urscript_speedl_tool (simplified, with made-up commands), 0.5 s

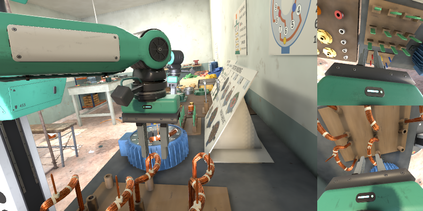R -33 186 359, -6 100 2, -97 -6 25, 32. L 50 199 921, -14 99 3, -23 -1 -97, 21. Base. Camera 1122, -3 23 97, 99 13 0

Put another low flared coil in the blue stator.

right: speedl(in_tool([-0.001, 0.000, 0.057, 0.00, 0.00, -0.02]), a=5)
right: rq_move(180)
left: speedl(in_tool([0.000, -0.001, 0.000, 0.00, 0.00, 0.00]), a=5)
left: rq_move(205)
set_base([0.000, 0.000, 0.000])
